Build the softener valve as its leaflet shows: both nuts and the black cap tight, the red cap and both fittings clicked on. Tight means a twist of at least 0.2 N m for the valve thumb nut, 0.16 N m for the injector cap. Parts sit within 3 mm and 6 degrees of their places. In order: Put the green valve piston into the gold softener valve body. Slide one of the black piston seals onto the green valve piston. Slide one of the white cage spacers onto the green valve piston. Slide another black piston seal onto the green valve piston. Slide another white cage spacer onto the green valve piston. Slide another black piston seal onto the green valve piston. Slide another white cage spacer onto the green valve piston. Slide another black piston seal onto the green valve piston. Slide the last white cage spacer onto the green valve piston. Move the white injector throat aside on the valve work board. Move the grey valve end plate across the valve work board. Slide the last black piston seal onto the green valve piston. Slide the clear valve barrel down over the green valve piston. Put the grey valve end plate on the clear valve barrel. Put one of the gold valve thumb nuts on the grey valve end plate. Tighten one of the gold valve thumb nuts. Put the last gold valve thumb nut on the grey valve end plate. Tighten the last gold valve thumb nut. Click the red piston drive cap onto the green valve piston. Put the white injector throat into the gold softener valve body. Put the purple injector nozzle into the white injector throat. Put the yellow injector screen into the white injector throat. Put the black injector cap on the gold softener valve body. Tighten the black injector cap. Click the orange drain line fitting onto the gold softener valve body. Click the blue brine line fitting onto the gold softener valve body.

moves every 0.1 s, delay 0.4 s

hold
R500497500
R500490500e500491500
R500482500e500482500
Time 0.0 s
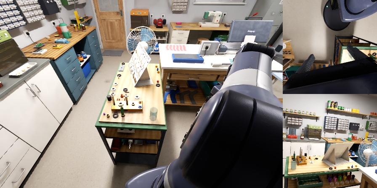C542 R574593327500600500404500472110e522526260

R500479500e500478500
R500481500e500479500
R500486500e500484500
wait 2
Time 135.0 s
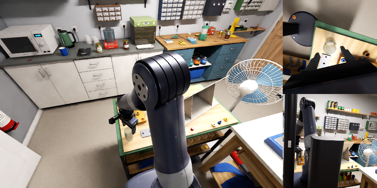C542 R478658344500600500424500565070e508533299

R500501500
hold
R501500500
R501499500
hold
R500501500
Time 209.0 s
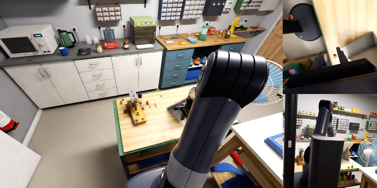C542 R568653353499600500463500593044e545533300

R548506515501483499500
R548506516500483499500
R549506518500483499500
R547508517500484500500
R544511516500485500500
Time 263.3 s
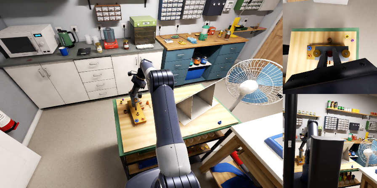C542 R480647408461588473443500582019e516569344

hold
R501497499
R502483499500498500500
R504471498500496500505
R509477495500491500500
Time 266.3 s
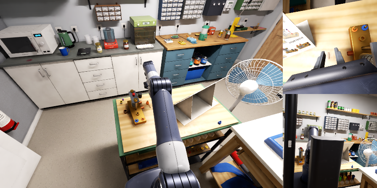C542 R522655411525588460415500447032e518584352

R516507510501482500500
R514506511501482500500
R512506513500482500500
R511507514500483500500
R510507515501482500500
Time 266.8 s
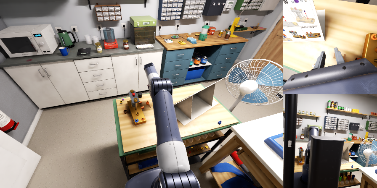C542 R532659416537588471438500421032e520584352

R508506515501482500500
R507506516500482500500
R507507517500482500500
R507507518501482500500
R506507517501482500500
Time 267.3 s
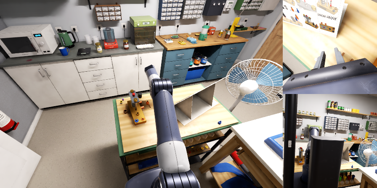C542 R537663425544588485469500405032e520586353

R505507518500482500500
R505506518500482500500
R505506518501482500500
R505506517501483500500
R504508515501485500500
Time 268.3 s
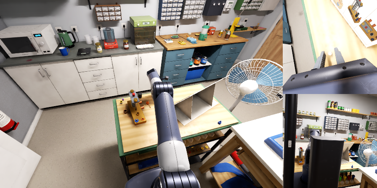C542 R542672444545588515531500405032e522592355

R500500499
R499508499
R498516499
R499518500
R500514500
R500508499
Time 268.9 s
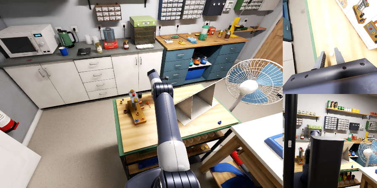C542 R542673445545588515533500406032e522594355

hold
hold
R500499499500500500468
hold
hold
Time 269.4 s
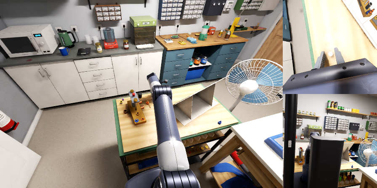C542 R542680445545588515533500406032e522598356

hold
hold
hold
hold
hold
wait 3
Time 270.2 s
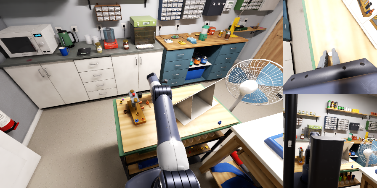C542 R542680445545588515533500406013e522598356

hold
R500493486501498500500
R499487470501495500500
R498486457500493501500
R497490450499493501500
R498491445499493500500
R496492445499493500500
R492492448499492500500
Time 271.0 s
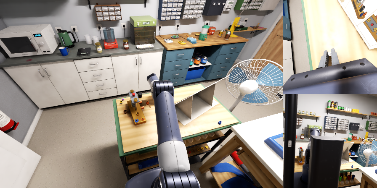C542 R541676437544588519538501407012e522580351

R485491450499491500500
R476490455499491500500
R467489461499490500500
R458490472499491500500
R452490481500491500500
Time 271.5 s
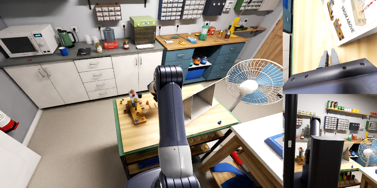C542 R539671408540588525551501414012e521555335

R450491487500491500500
R449491491499492500500
R448491494500492501500
R450494494500493501500
R462503495500494500500
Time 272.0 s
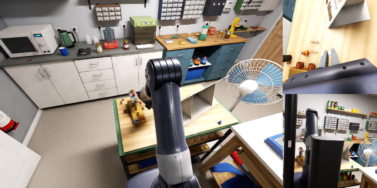C542 R517666392536588532566500425012e510546323

R475512497500496500500
R489510499
hold
R501499499
R501499499
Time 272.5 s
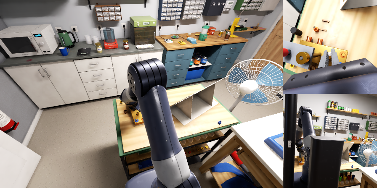C542 R492665388531588536575500434012e500548320

R501500500
R500506500
R500511500
R500508500
hold
hold
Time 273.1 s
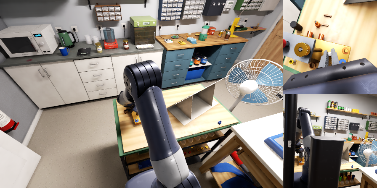C542 R490667388531588536576500435012e498549321

hold
R501504500
R501509500
R501507499
R501502499
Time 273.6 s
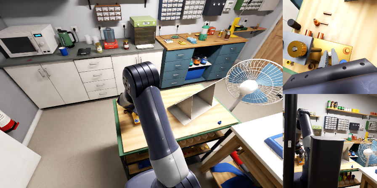C542 R490670388531588536576500435012e498550323

hold
hold
R501502499499500500514
R501502499499500500508
hold
hold
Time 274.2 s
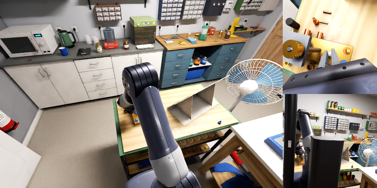C542 R490672388531588536576500435012e497552324

R494499494
R484494484
R473489484500498500512
R464487496500496501500
R464491516500494501500
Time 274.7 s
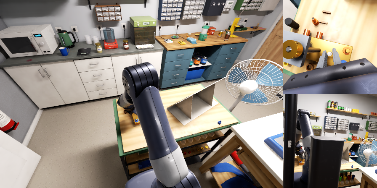C542 R489672387531588535576500435020e496551323

R472498534500494500500
R478502546500494500500
R482503550500493500500
R483503550500493500500
R484503550501493501500
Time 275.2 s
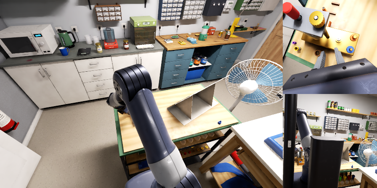C542 R472668391528588538581500441032e490554322

R484503549501493501500
R484503550501493500500
R486507542501495500500
R491515529501496501500
R496515515
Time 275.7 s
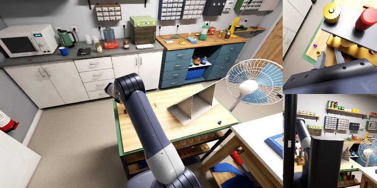C542 R461670418523589541587500451032e486571334

hold
hold
R501498500500500500500
hold
hold
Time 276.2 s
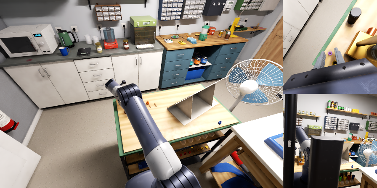C542 R456676431520588542590500457032e484587341

hold
R500507500
R499514501
R499516500
R500512500
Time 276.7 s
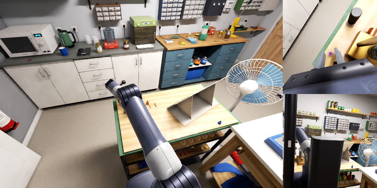C542 R456676432520588542590500457032e484587342

R501507499
R501502499
hold
R501499499500500500468
hold
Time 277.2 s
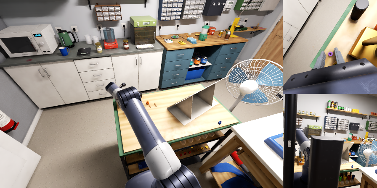C542 R455683432520588542590500457032e483592343

hold
hold
hold
hold
hold
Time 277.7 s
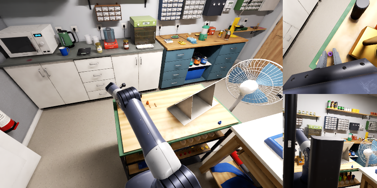C542 R455683432520588542590500457014e483592343

hold
R500483496
R499468490500501500500
R495468474500505500500
R492479458500508500500
R491486450500509500500
R493491448500509500500
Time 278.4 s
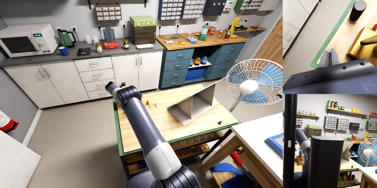C542 R455676430520588542590500456013e484586341

R498492447500511500500
R507491448499512500500
R523491457499513500500
R538491466499514500500
R549492478499513500500
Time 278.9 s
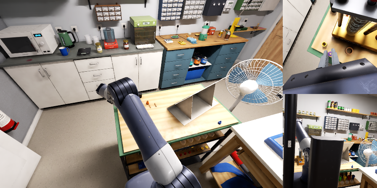C542 R452668404527588539581501442013e480567327

R553493488500511500500
R554493494500510499500
R551494496500509499500
R541504497500507500500
R526513497500504500500
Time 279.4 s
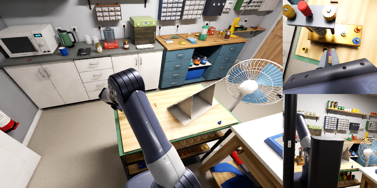C542 R472664389535588531566501424013e489554321

R512510498
R504503499500501500500
hold
hold
R501505500
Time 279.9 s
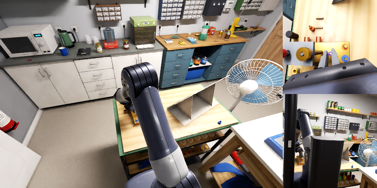C542 R490667388538588527557500418013e497551323

R501511500
R501508500
hold
hold
R500500499500500500514
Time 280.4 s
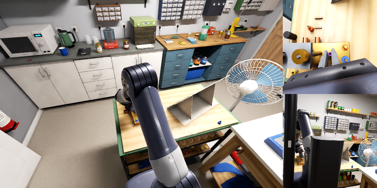C542 R490669388539588527557500418013e496553324

R500500499500500500508
R501500499
hold
R499498498
R489495492
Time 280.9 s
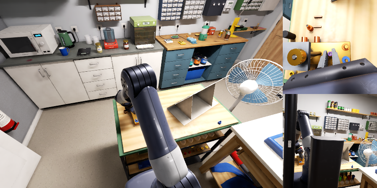C542 R490670388539588527557500418021e496553325

R478491485
R469487482
R465487486500500500518
R467494505
R472502526
R477507538
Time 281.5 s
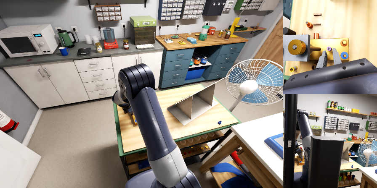C542 R483667384539588527557500418021e492552320

R480508542
R481508543
R481507542
R481507543
R482508540
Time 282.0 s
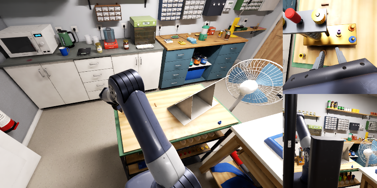C542 R467667393539588526556500417039e484563327

R486508533
R490507524
R495504513
hold
hold
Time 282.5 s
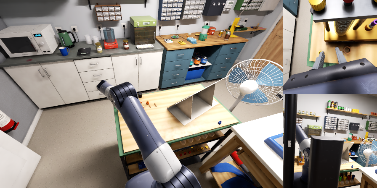C542 R456672415539588526556499417039e479588338

hold
R502508502
R502516504
R502518503
R502514501
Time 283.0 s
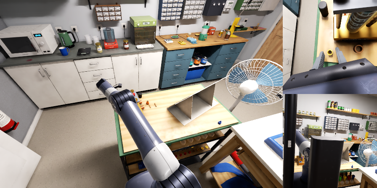C542 R453673420539588526557500418039e478593340

R501508500
hold
hold
R501498499500500500461
hold
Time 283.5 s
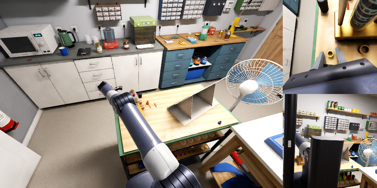C542 R454681422539588527557500418039e478600341

hold
hold
hold
hold
hold
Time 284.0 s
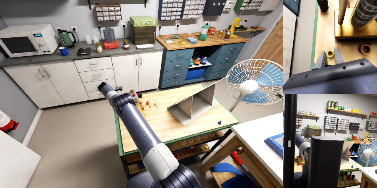C542 R454681422539588527557500418021e477600341

hold
R508492488499505502500
R514485477499510503500
R520483467498514504500
R523486461497517504500
R524486459498518505500
R524487458498518505500
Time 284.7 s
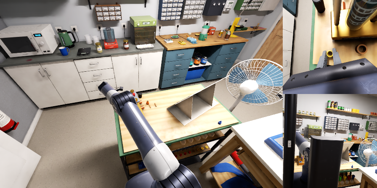C542 R457678417539589523550501414020e479591340

R524487458498518505500
R524487459498518505500
R524487460499518505500
R523487461499518505500
R520488465500518505500
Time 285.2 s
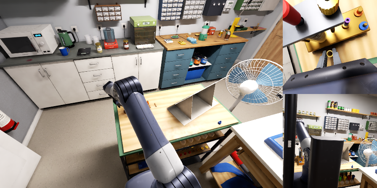C542 R469671395535593508520501402020e487567332

R518490470500518504500
R516491473500518503500
R514492477500518502500
R513493480500519501500
R511494483500518501500
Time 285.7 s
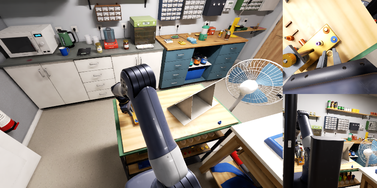C542 R481665376527596497486501401020e497551323

R510495485500519501500
R508496488500518501500
R507496490500518500500
R507496491500518500500
R506497492500518500500
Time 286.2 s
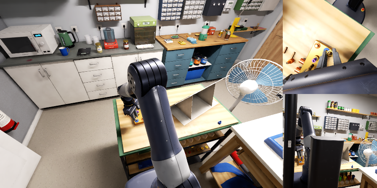C542 R488662366521597489452500412020e503545319

R507497492500518500500
R506496491500518500500
R506496492500519500500
R506497492500519500500
R506497493500518500500
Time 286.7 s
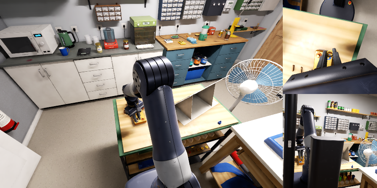C542 R491660361516597482425500434020e507543317

R505496494500518500500
R504496495500518500500
R504497495500518500500
R504497496500518500500
R503496497500518500500
